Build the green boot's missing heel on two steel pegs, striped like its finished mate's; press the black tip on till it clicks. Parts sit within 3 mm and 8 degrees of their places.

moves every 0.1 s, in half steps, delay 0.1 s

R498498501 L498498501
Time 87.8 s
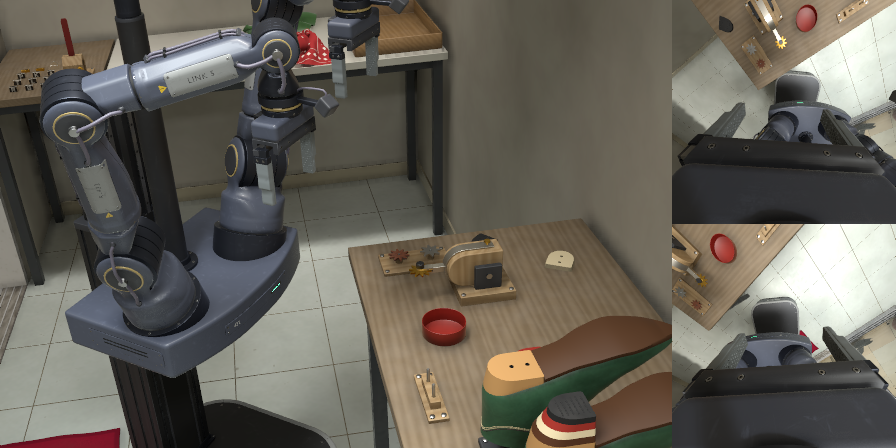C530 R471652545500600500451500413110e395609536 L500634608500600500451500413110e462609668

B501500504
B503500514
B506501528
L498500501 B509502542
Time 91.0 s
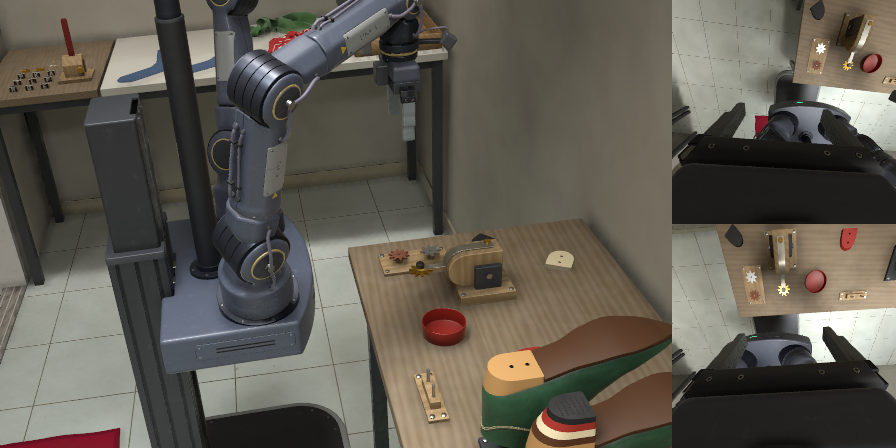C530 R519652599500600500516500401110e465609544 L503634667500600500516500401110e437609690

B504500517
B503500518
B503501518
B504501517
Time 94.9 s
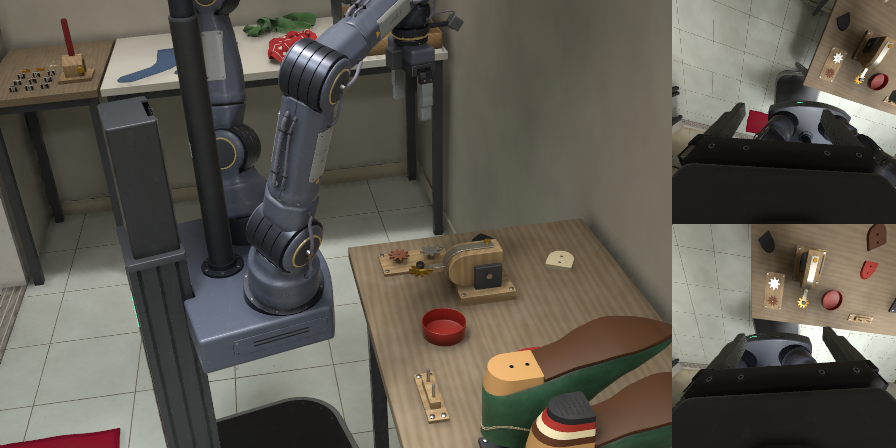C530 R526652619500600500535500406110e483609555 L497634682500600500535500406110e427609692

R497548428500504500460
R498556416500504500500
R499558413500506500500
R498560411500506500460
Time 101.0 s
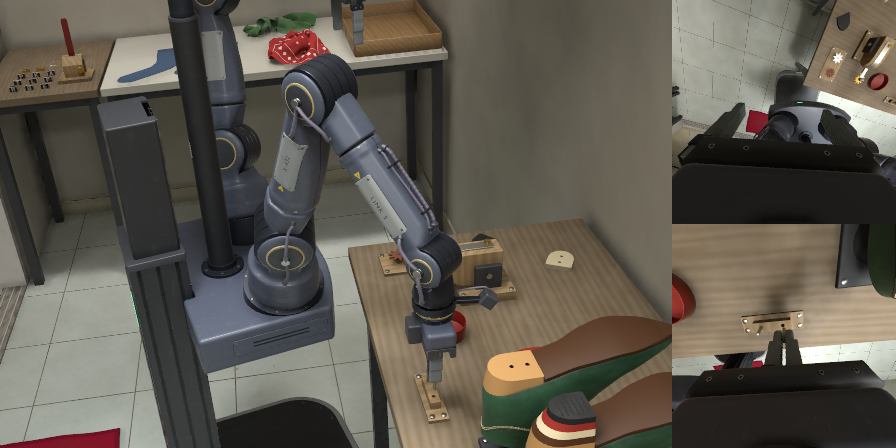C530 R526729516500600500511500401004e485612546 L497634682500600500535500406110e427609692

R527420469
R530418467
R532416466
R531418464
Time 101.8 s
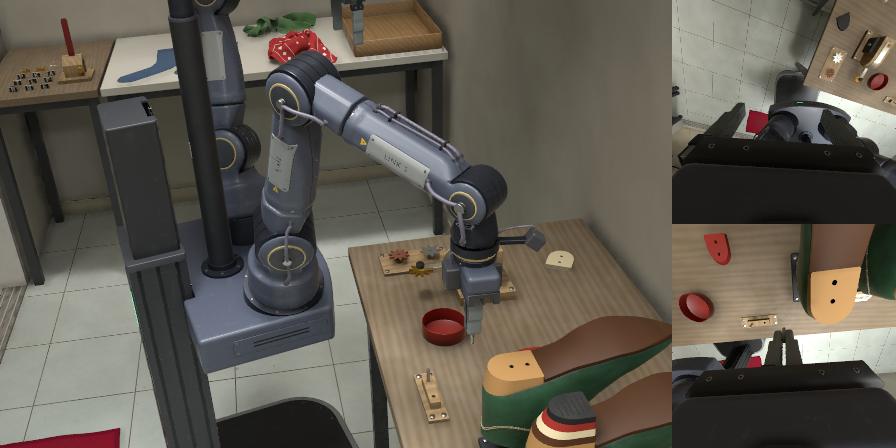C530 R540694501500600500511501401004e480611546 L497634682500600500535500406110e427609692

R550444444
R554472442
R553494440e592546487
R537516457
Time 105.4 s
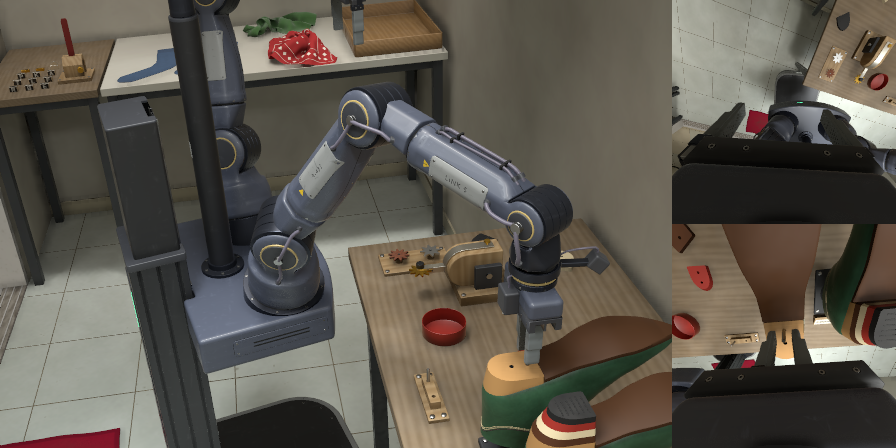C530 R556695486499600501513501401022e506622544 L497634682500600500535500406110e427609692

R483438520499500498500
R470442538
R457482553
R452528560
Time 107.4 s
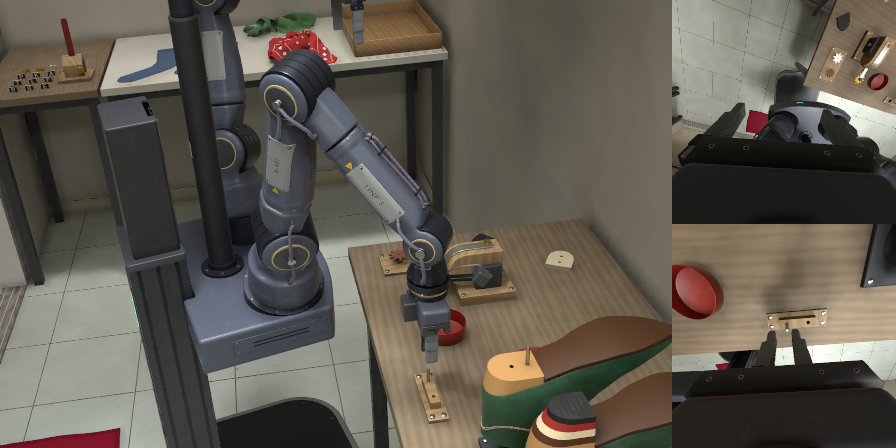C530 R524729528500600500513500401022e477610546 L497634682500600500535500406110e427609692

R496514496500502500500
R494528492
R494532492
R498530496
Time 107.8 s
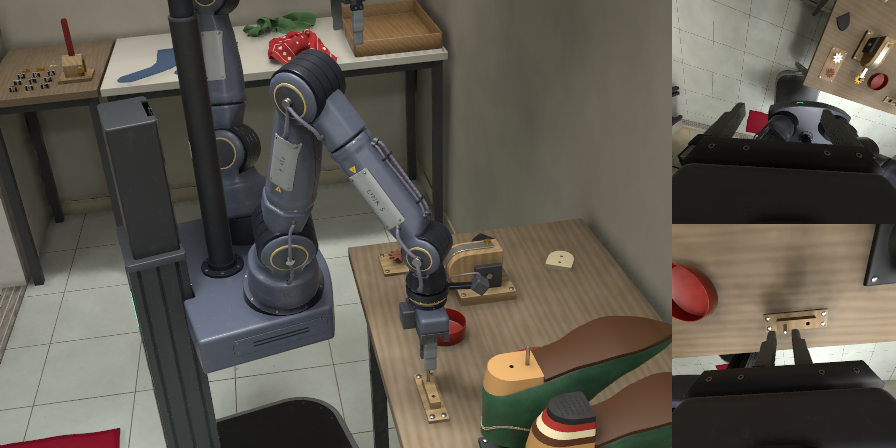C530 R524734527500600500512500401022e483611547 L497634682500600500535500406110e427609692

R497528499
R498524501
R498514501
hold
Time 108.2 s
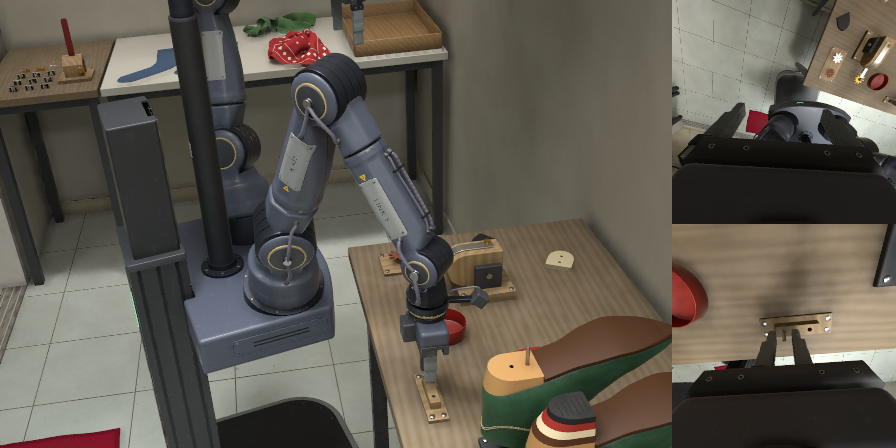C530 R524739527500600500512500401022e490613548 L497634682500600500535500406110e427609692

hold
R498498501500500500478
hold
hold
hold
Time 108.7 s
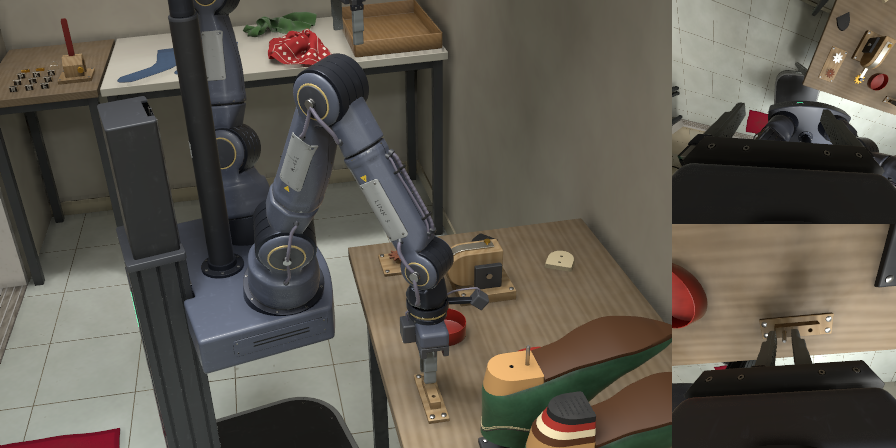C530 R524739527500600500512500401013e490613548 L497634682500600500535500406110e427609692

hold
hold
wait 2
R497474499
R499450498
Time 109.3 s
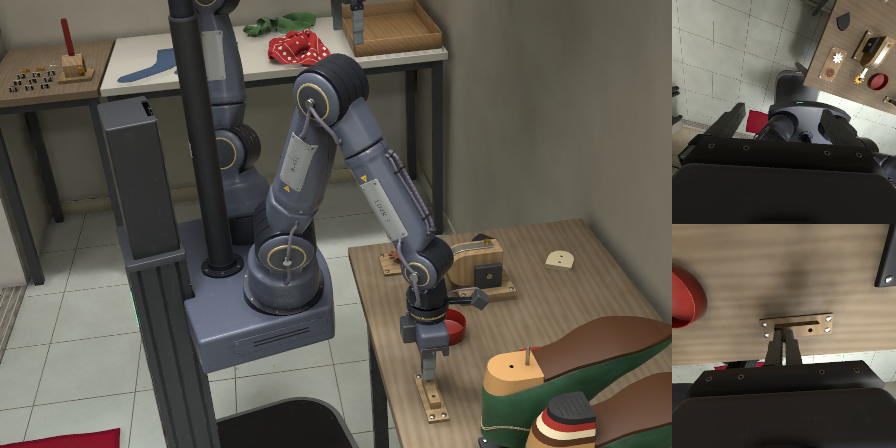C530 R524737527500600500512500401004e487612547 L497634682500600500535500406110e427609692

R503438492
R509434482
R518426469
R524420459
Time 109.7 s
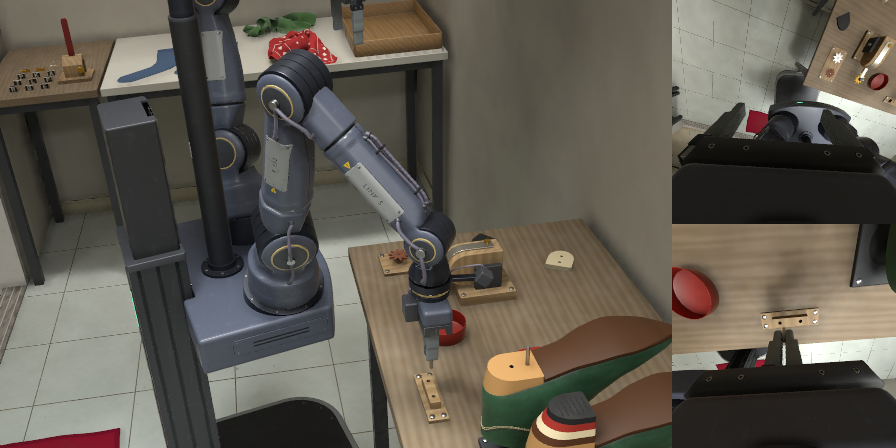C530 R526722523500600500512500401004e473610545 L497634682500600500535500406110e427609692

R528418457
R529414454
R529416454
R530416453
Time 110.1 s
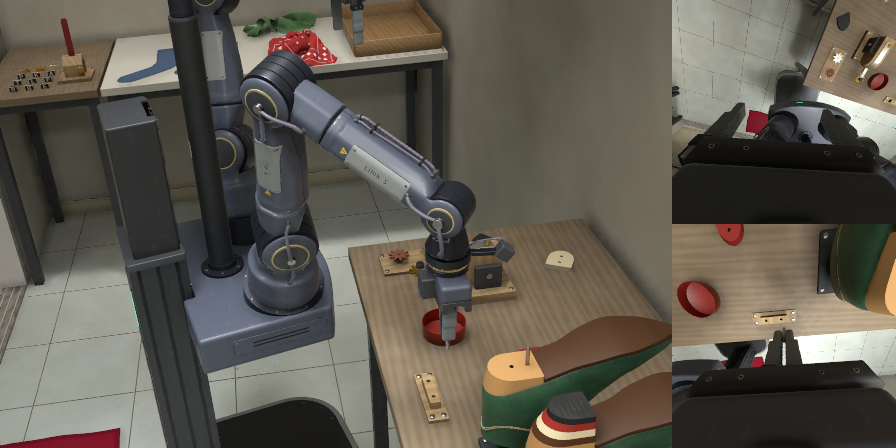C530 R532704513500600500512500401004e470610544 L497634682500600500535500406110e427609692

R533420450
R537426444
R541440435
R546458428e600520517
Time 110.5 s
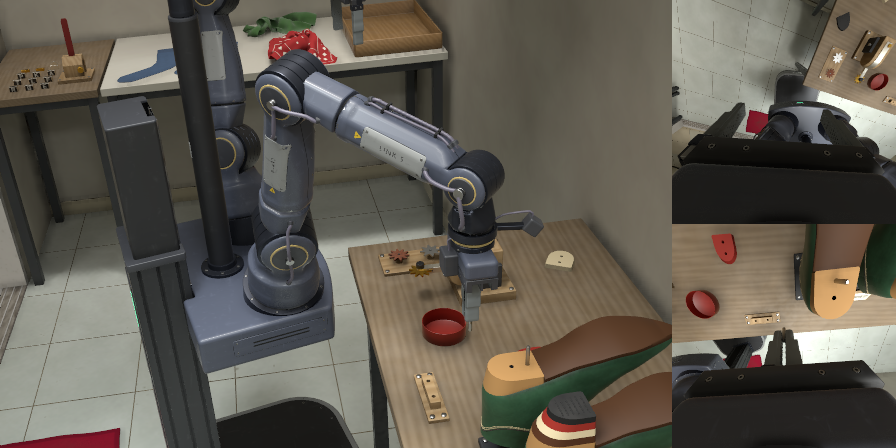C530 R540688500500600500512500401004e480611546 L497634682500600500535500406110e427609692

R549488424
R544512431
R527528451
R513530476
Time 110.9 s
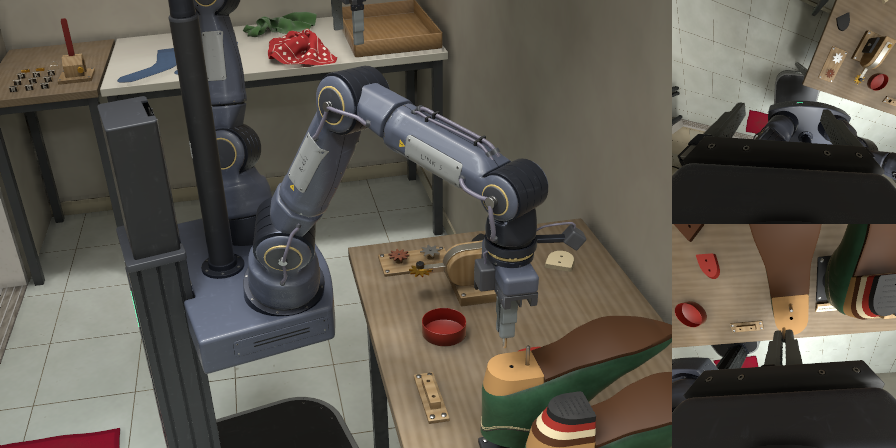C530 R550689486499600501512501401004e501619546 L497634682500600500535500406110e427609692

R503518492
R499506498
hold
hold
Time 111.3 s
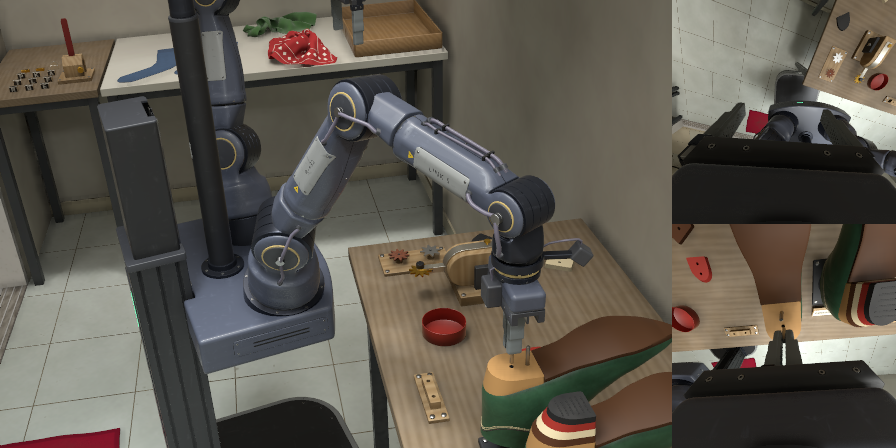C530 R550692485500600500512500401004e502620545 L497634682500600500534500406110e427609692

hold
R497502504
R497506504500498500500
R497506504
R496506502
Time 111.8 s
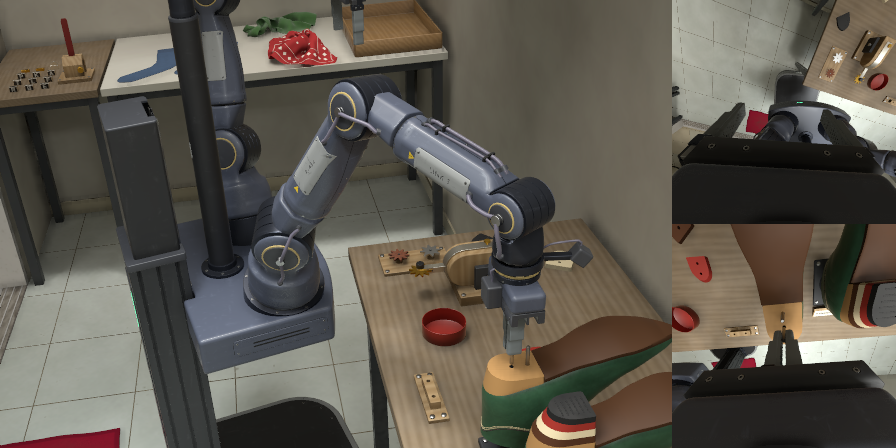C530 R550693485500600500513500401004e502620545 L497634682500600500535500406110e427609692

R498508501
R497508499
R496508502
R496506502
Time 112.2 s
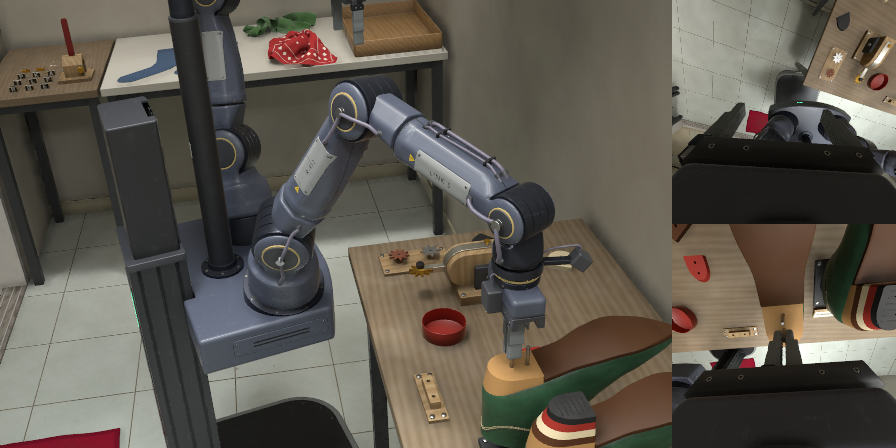C530 R550695485500600500513500401004e503620545 L497634682500600500535500406110e427609692

hold
R498500501
hold
hold
R498500501500500500518
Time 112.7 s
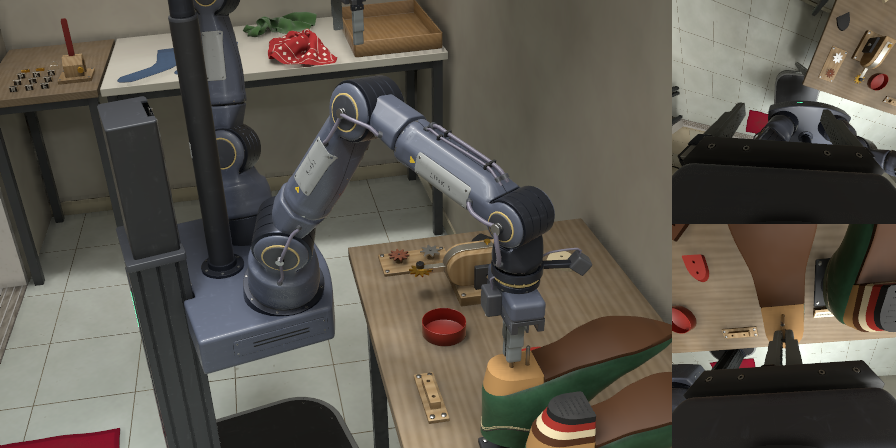C530 R550696485499600500513500401004e503620545 L497634682500600500535500406110e427609692

hold
hold
hold
hold
hold
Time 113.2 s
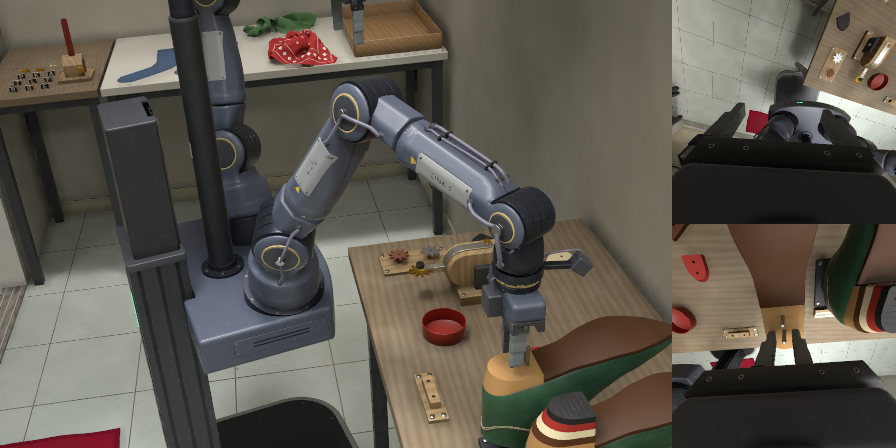C530 R551696485499600500513500401022e503620545 L497634682500600500535500406110e427609692

R496482502
R496456502
R505446515499514498540
R521454538499536498540
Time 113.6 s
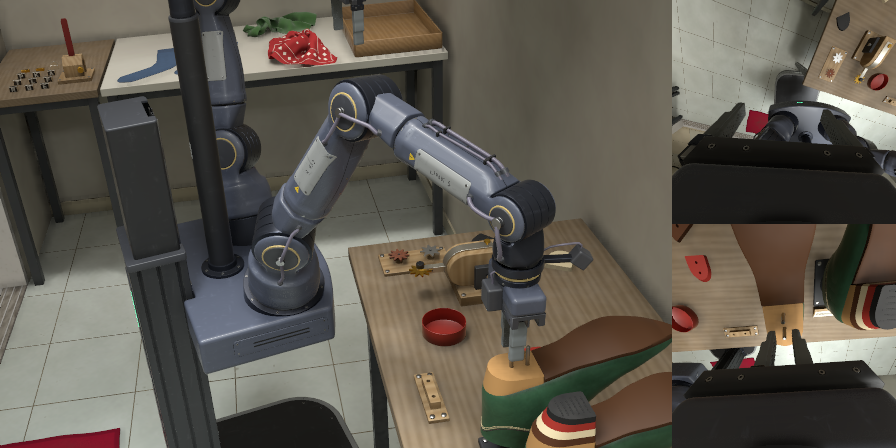C530 R551690485500600500512500401022e501619546 L497634682500600500535500406110e427609692

R533468557500552500540
R538482563500558500540
R538500563500562500540
R535516561502562499540
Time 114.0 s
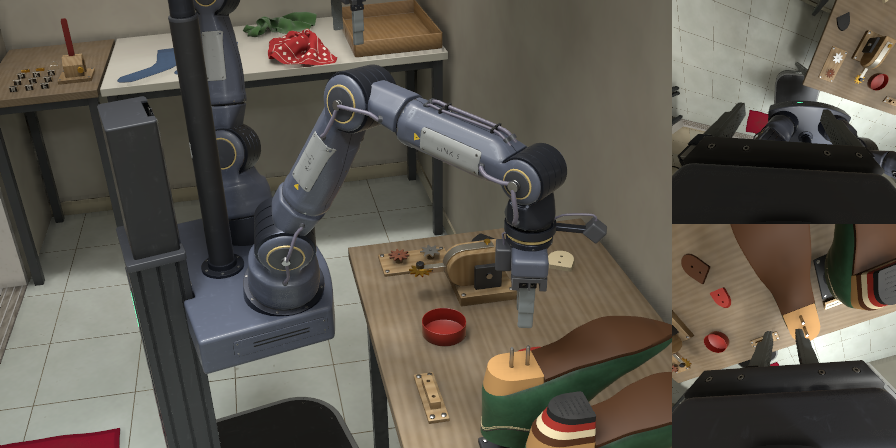C530 R558685496500600500479500402039e501617550 L497634682500600500535500406110e427609692

R534526559502564499526e521502534
R530534556500564500500e526506538
R532542555500562500500
R532548555500564500500
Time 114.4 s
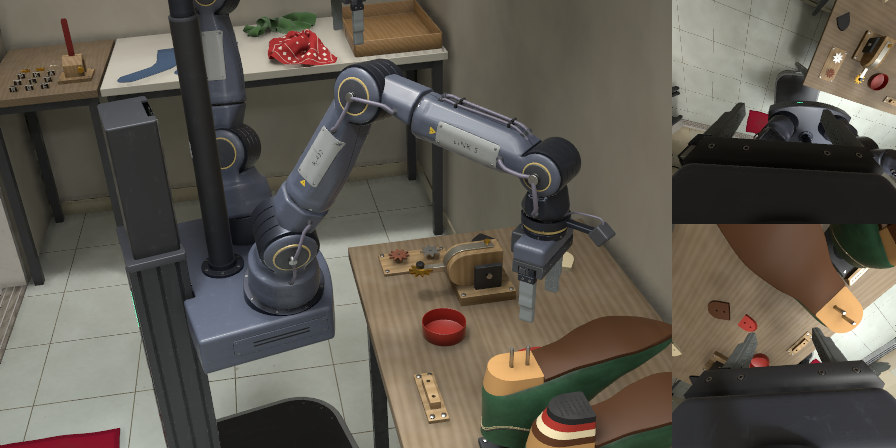C530 R567692510500600500431500427080e507619559 L497634682500600500535500406110e427609692

R530548552500562500500
R530548552499562498500
R532550555501564497500
R531550554502564499500
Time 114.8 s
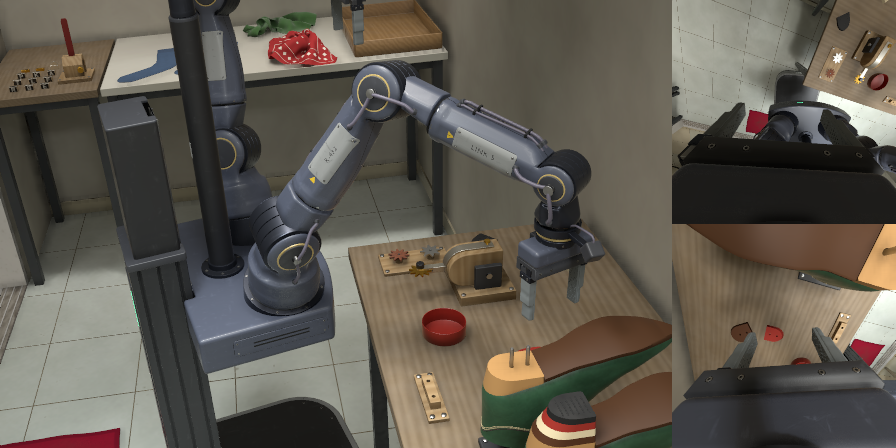C530 R573702520500600500408499461080e512621565 L497634682500600500535500406110e427609692

R530550552500562500500
R530550552500562500500
R531548554499562498500e536536549
R531550554499562498500e537540551
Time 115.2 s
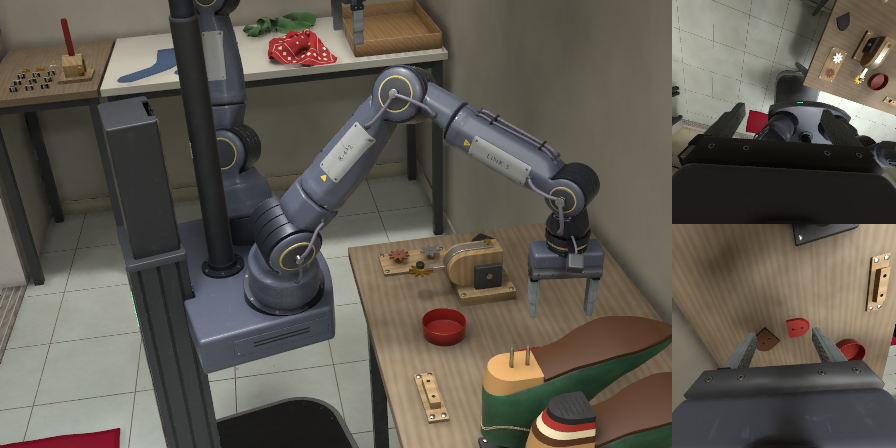C530 R581713532500600500400500508080e520627574 L497634682500600500535500406110e427609692

R531550554500562500500e534542546
R532550551502562499500e532546542
R530550550502562499500
R529550548499558498500
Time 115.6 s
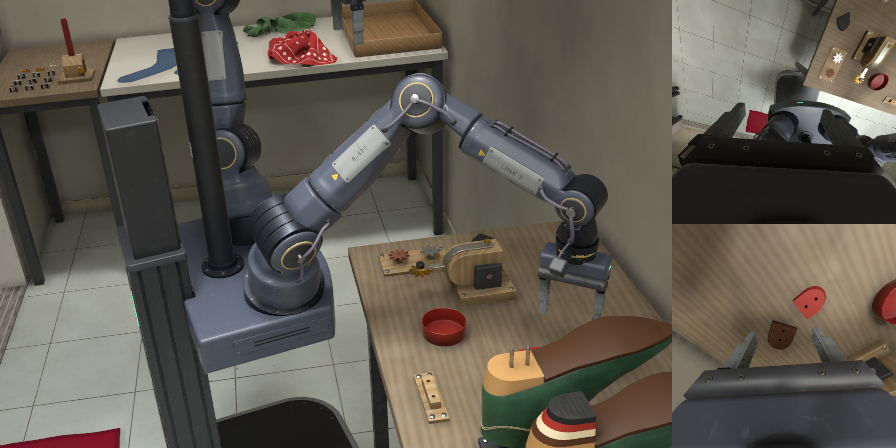C530 R589726545500600500418500558080e530639587 L497634682500600500535500406110e427609692

R521548538499544498500
R510544520500524500500
R503530505
R499514503502502499500
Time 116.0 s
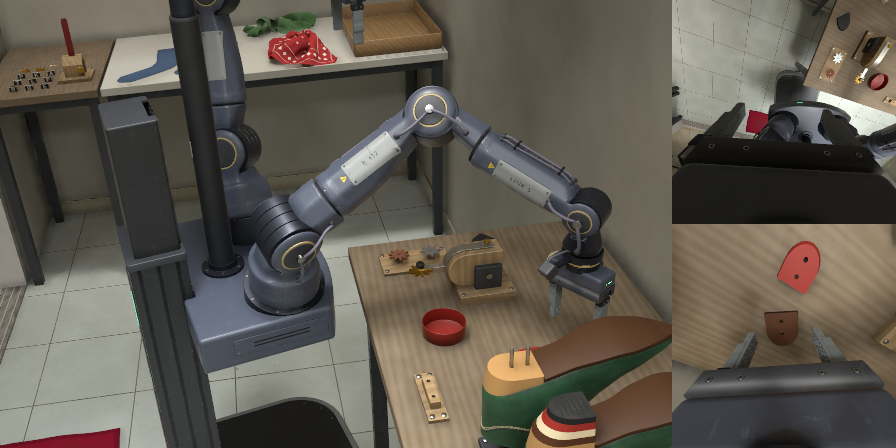C530 R593735551500600500437500577080e533645590 L497634682500600500535500406110e427609692

hold
hold
hold
hold
R497520490
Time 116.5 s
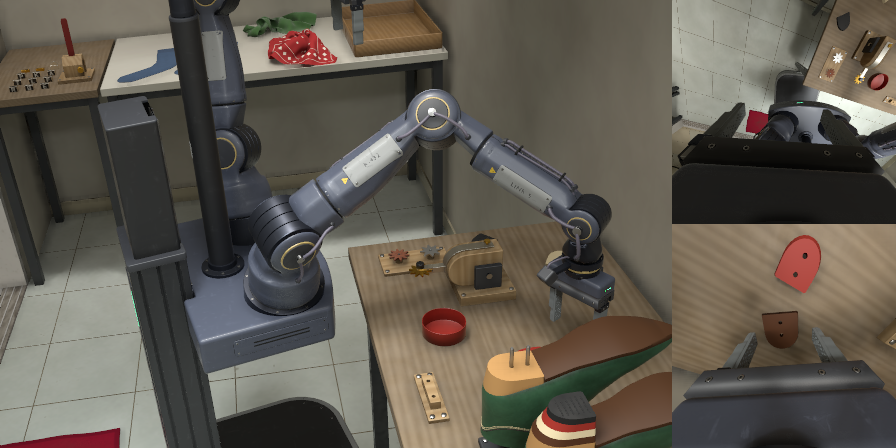C530 R593737552500600500437500578080e533646590 L497634682500600500535500406110e427609692

R495542485
R495546489500502500500
R498536496
R497520499
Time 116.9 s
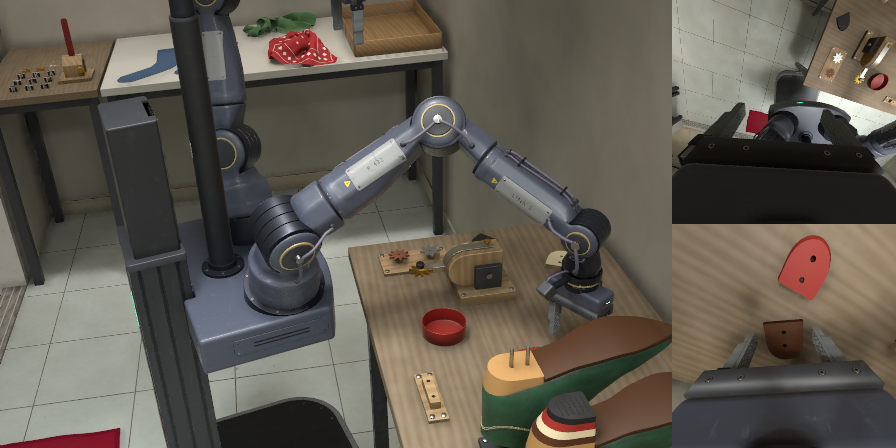C530 R593745550500600500438500578080e536649589 L497634682500600500535500406110e427609692

hold
hold
R498498501499500498460
R499498498499500498460
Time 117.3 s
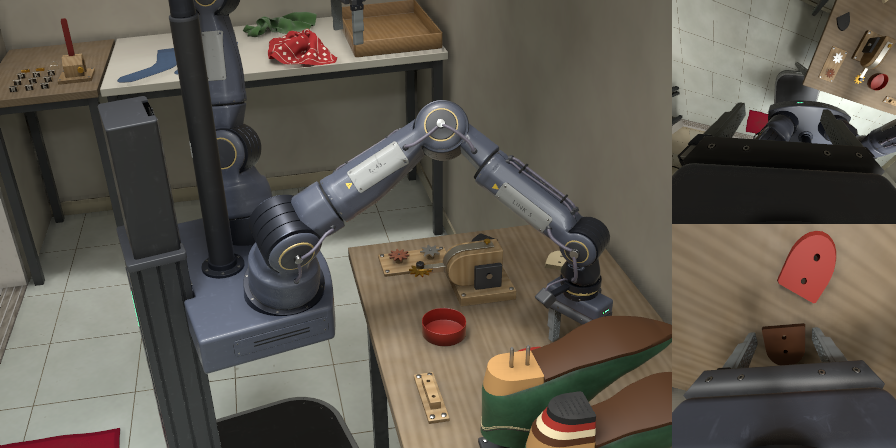C530 R593747550500600500438500579080e536651589 L497634682500600500535500406110e427609692

R497498499500500500460
R498498501500500500460
R498498501500500500460
R498498501500500500490
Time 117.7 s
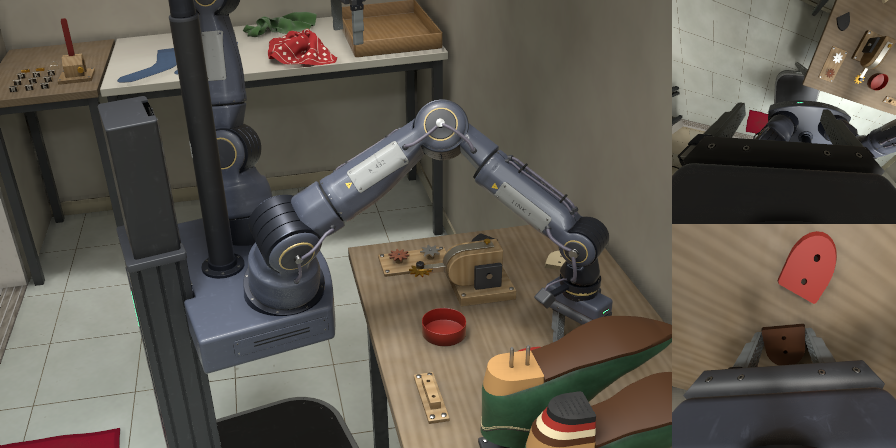C530 R593747549501600500438500579060e536651589 L497634682500600500535500406110e427609692

R498498501500500500490
R498498501500500500490
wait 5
R495470494500492500500
R491442487500482500500
R484426472500464500500
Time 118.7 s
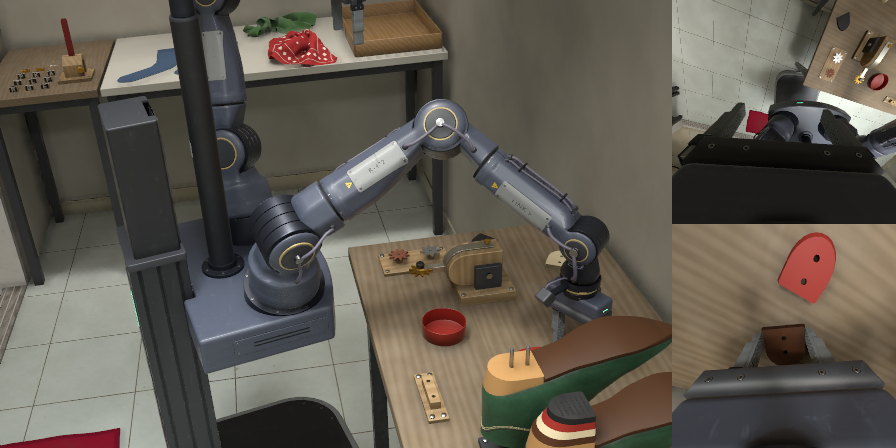C530 R593745549500600500436500577060e536649589 L497634682500600500535500406110e427609692

R475422459500446500500
R471422452500436500500e470450466
R471424452500434500500
R472426453498434501500
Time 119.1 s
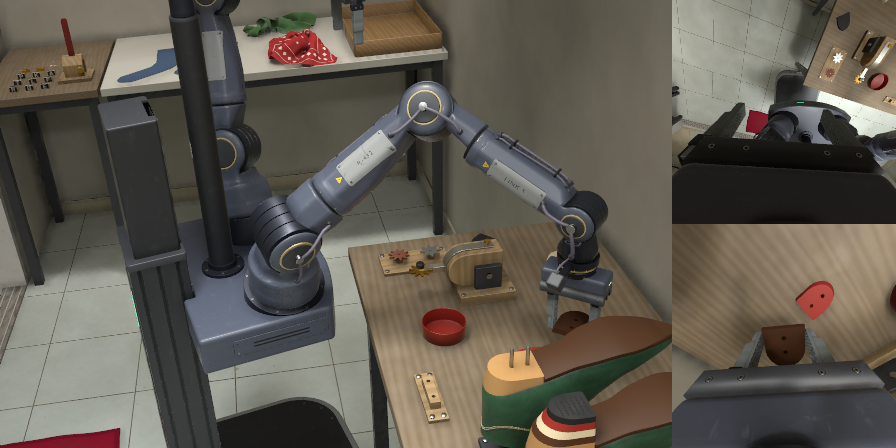C530 R587727540501600500410500543060e527635580 L497634682500600500535500406110e427609692

R472424453498434501500
R472426453500436500500
R471424452500434500500
R472424453500434500500
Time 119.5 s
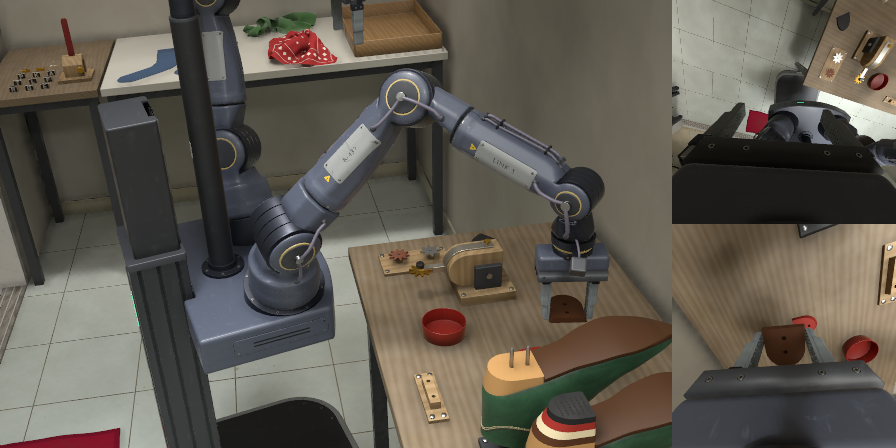C530 R581711530501600500400501495060e519626571 L497634682500600500535500406110e427609692

R472426453501436502500
R470426453501434502500
R470430453500434500500
R468438449499434498500
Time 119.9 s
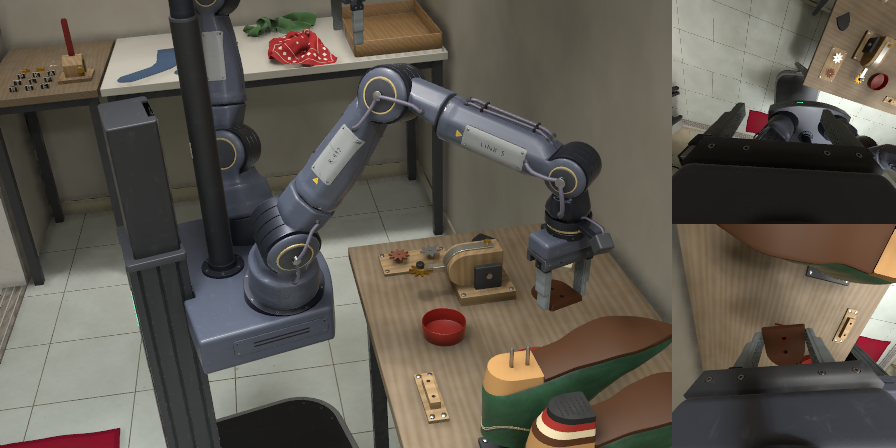C530 R576697521500600500412500453060e513622564 L497634682500600500535500406110e427609692

R468448445500436500500
R466462441498436501500e487496470
R462472438498434501500e488498472
R459484431500434500500
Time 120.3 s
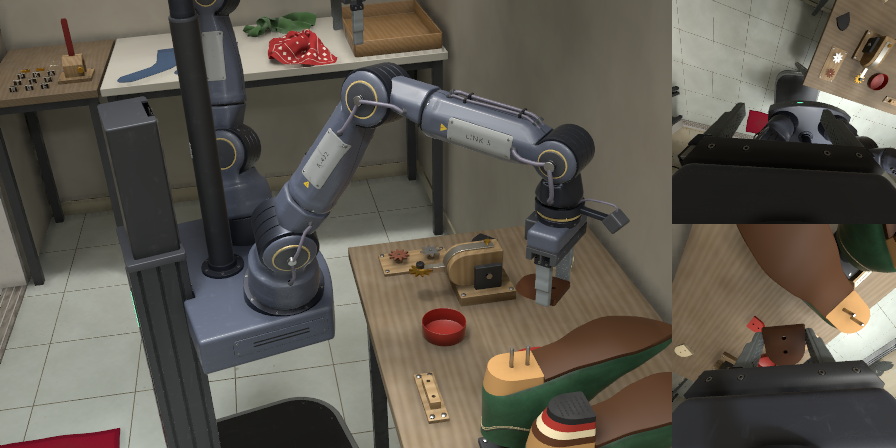C530 R569685508500600500445500416060e507619556 L497634682500600500534500406110e427609692

R456498426500436500500
R455508424500436500500
R460512433499442498500
R470522453497458499500
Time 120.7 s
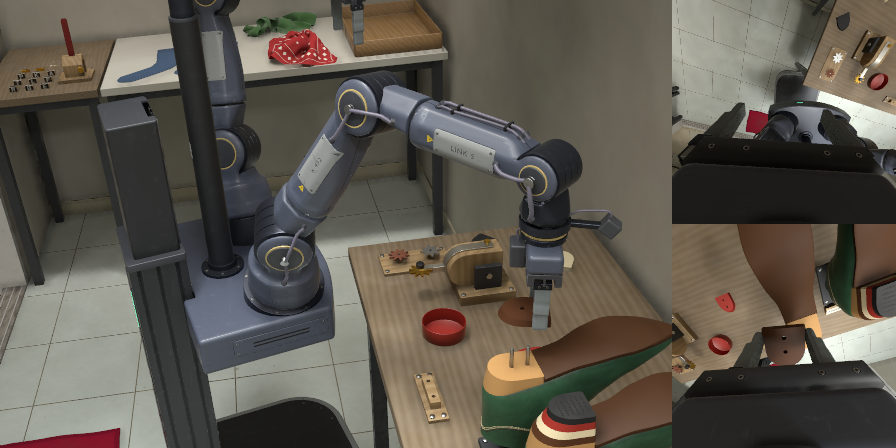C530 R560684493500600500491500400060e505620548 L497634682500600500535500406110e427609692

R484528477498478501500
R494518492
R497506499500498500500
R496498502
